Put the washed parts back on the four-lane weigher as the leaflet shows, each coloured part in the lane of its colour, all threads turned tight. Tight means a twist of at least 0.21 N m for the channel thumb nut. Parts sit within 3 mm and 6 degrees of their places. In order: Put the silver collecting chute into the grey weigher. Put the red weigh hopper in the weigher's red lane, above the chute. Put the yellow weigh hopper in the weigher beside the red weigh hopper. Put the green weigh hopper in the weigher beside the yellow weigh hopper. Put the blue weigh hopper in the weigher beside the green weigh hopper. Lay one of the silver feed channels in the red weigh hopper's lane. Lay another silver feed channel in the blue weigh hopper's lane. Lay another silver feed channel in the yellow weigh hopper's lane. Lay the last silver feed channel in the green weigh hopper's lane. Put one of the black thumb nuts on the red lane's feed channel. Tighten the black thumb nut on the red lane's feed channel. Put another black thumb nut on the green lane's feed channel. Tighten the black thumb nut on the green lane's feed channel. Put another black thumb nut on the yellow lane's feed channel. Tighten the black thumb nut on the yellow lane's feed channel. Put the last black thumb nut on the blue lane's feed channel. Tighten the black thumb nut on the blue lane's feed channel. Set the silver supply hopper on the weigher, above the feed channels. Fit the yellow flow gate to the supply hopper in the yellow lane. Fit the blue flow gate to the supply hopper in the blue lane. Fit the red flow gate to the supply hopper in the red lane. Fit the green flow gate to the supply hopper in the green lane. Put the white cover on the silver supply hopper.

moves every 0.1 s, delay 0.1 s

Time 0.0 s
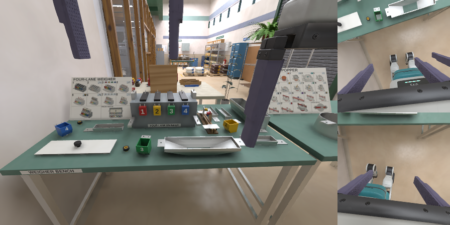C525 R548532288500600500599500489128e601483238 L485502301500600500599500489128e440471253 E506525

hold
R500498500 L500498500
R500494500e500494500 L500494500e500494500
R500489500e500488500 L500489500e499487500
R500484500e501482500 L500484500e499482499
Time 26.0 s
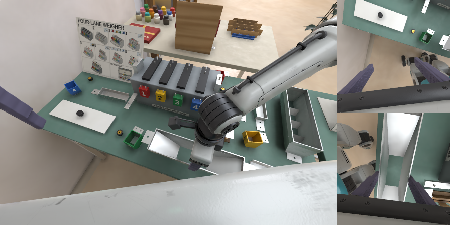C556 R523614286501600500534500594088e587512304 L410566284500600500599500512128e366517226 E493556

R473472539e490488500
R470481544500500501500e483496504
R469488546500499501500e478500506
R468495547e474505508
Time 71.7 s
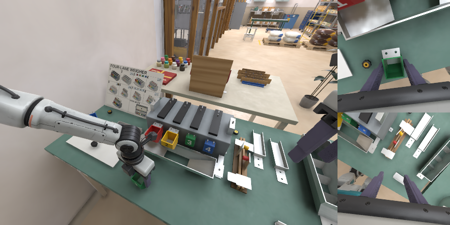C541 R584572291500600500600500500063e636532243 L473640306500600500583500445059e411531295 E500541

L500500500500500500496
L500500500500500500496
L500500500500500500496
L500500500500500500496
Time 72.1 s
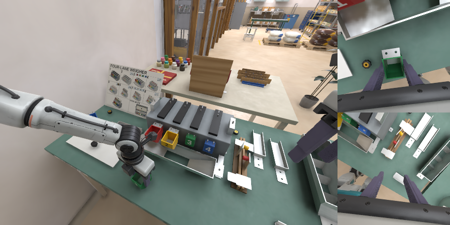C541 R584572291500600500600500500063e636532243 L473640306500600500583500445052e411531295 E500541

hold
L500500500500500500496
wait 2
L500494500500500500505
L500486500e498489498
L500478501500496500500e495484496
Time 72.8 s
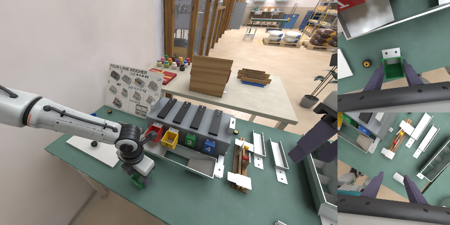C541 R584572291500600500600500500063e636532243 L473637306500600500583500445052e411529295 E500541

L500473500500490500500e494483495
L500465500500481500500e493480493
L500460500500474500500e492477491
L500461499499474500500e493479491
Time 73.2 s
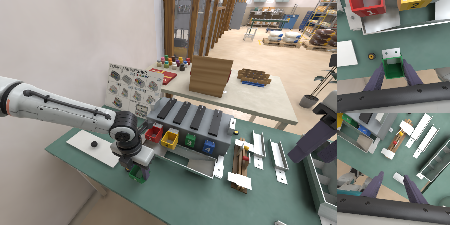C541 R585572291500600500600500500063e636532243 L473622306500600501595500469052e408520292 E500541

L500466500499477500500e495482492
L500475500500482500500e497486494
L500483500500488500500e497490495
L500491500500494500500
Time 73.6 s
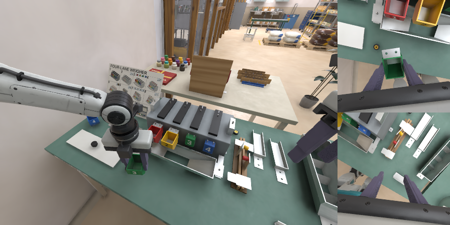C541 R584572291500600500600500500063e636532243 L473611306500600500600500496052e406514289 E500541

hold
hold
L500500500500500500500
B500500499
B500500492
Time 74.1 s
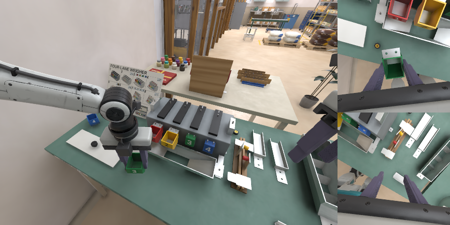C541 R585572291500600500600500500063e636532243 L473610306500600500600500498052e406514288 E500541

B500500477
R501500499 L501500500 B500500461
L502500500 B500500448
R501500499 B500500438
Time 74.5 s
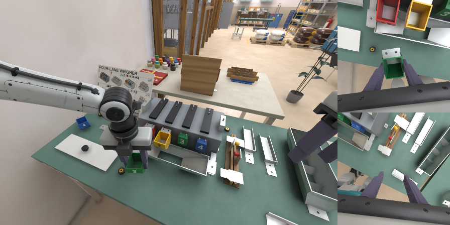C541 R585572290500600500600500500063e636532243 L473610306500600500600500498052e406514289 E500541

B500500432
B500500431
B500500435
B500500442
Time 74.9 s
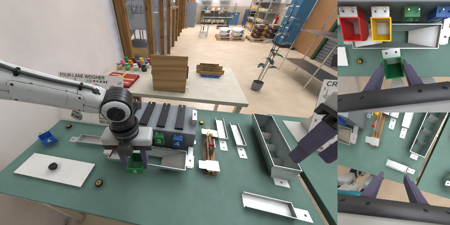C541 R585572290500600500600500500063e636532243 L473610306500600500600500498052e406514289 E500541

R500500500 B500500453
B500500467
B500500483
R499500501
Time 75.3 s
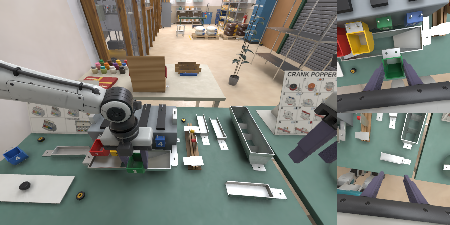C541 R585572290500600500600500500063e636532243 L473610306500600500600500498052e406514289 E500541

L499500500
hold
R500500500
hold
hold
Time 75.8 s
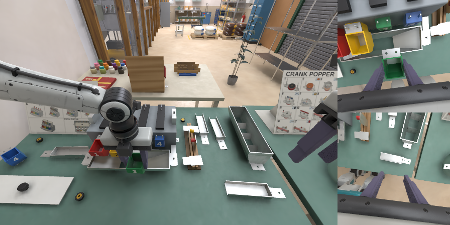C541 R585572291500600500600500500063e636532243 L473610306500600500600500498052e406514289 E500541

L500493501
L499487504
L497491517
L495500530
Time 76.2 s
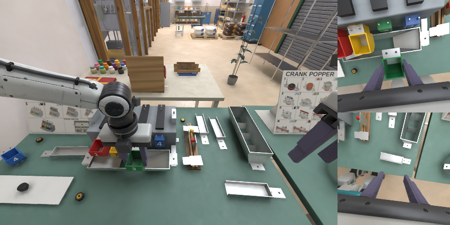C541 R585572291500600500600500500063e636532243 L472607309500600500600500498052e405513288 E500541

L496507535
L497510533
L498510524e508506506
L499508515
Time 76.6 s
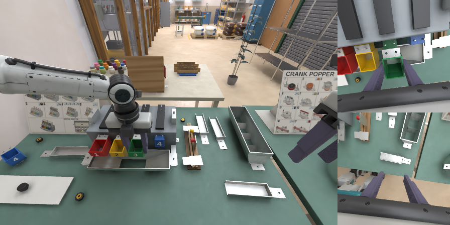C541 R585572290500600500600500500063e636532243 L471611322500600499600500498052e408517291 E500541

L500504508
hold
hold
hold
L500501501500499500500
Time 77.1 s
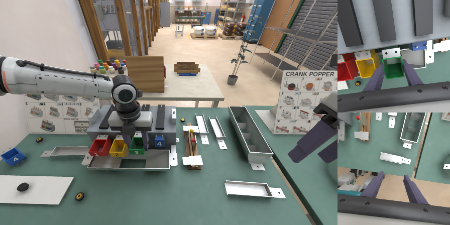C541 R585572291500600500600500500063e636532243 L471612324500600500600500498052e409518291 E500541

L499502502
L500503502
L500504500
L500504499
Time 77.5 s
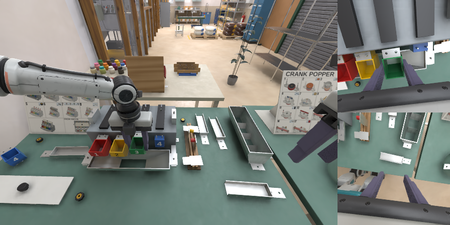C541 R585572291500600500600500500063e636532243 L471613325500600500600500499052e409519292 E500541

L500504500
L500505500
L500506500
L500506500
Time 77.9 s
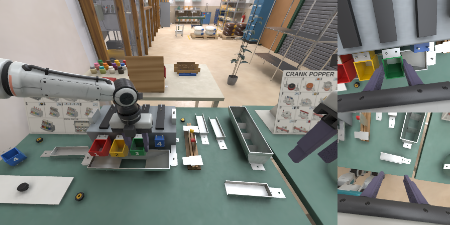C541 R585572291500600500600500500063e636532243 L471615325500600500600500499052e409520292 E500541

L500505500
L500503500
hold
hold
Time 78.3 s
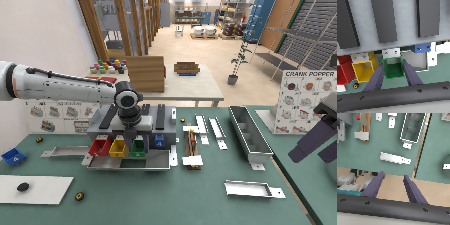C541 R585572291500600500600500500063e636532243 L471617325500600500600500499052e409521293 E500541

L500500500500500500511
hold
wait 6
E508499
E532497
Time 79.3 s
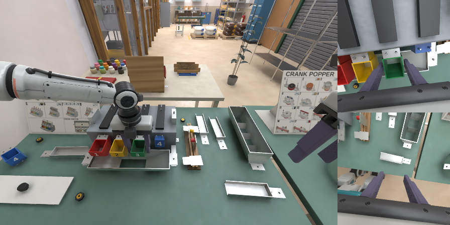C541 R585572290500600500600500500063e636532243 L471617325500600500600500499063e409521293 E500541

E565494
E595491
E610489
E605489
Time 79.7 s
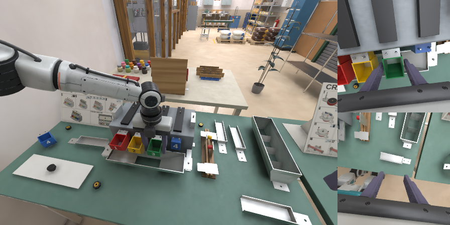C539 R599572264500600500596500472063e634533204 L499617329500600500596500471063e431521315 E516539

E581491
hold
hold
hold
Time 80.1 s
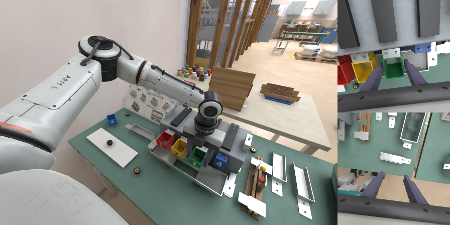C537 R605573230500600500581500442063e619534162 L532618324500600500581500441063e463522333 E535537

hold
hold
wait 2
L500493500
L500484500
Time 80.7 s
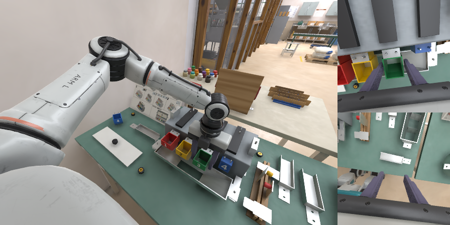C537 R605573228500600500581500441063e618534160 L534618323500600500580500440063e464522333 E536537

L499474501
L495468503500499500500e490483497
L482468514501495500500e477482498
L469474525503492500500e465486499
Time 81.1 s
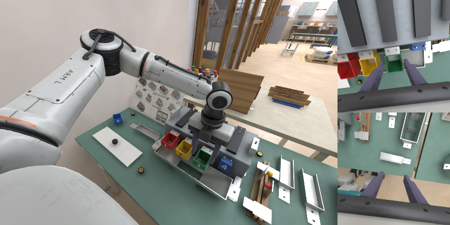C537 R605573229500600500581500441063e618534160 L532606325500600501581500441063e458515333 E536537

L459486532503490500500
L454496536504488500500
L452501538504488500500
L453501538504488500500e456505495
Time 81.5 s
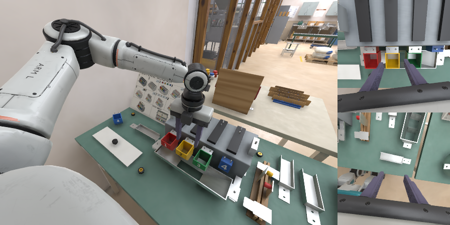C537 R605573228500600500581500441063e618534160 L514601339501600506589502455063e438515332 E536537

L453501538504488500500e458509493
L453500537505488500500e459518493
L452501537505488501500e461518491
L452501538505488500500e467513489
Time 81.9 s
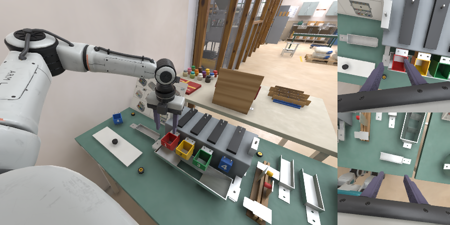C537 R605573228500600500581500441063e618534160 L493601356500599512596504472063e419522329 E536537

L453501538504488500500e470516489
L453500538504488500500e473518489
L452501538505488500500e476514488
L452500538505488500500
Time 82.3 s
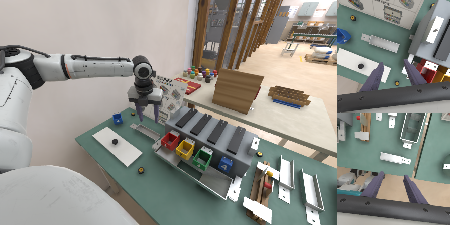C537 R605573228500600500581500441063e618534160 L472601372498598518599504490063e407528323 E536537

L453500537505488500500
L453501537505488500500
L452500538505488500500
L452500537504488500500
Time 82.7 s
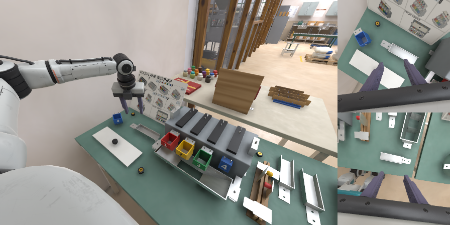C537 R605573228500600500581500441063e618534160 L451601389495597524600503509063e401532320 E536537

L452500537504488500500e498500498
L453501538505489500500e502499502
L454505537505489500500e505500504
L456513535505489501500e509501507
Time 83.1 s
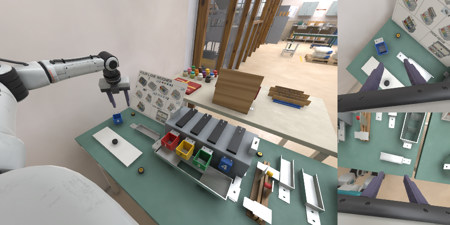C537 R605573229500600500581500441063e618534160 L430602405491596528596501526063e401533320 E536537

L465527529504491501500e511507508
L476542520503494500500
L488548511502496500500
L497544504
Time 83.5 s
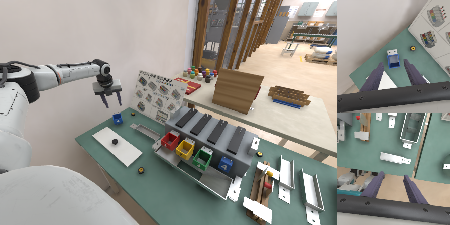C537 R605573228500600500581500441063e618534160 L416616416487594530592500538063e407537324 E536537

L502534500
L502523500
L501512500
hold
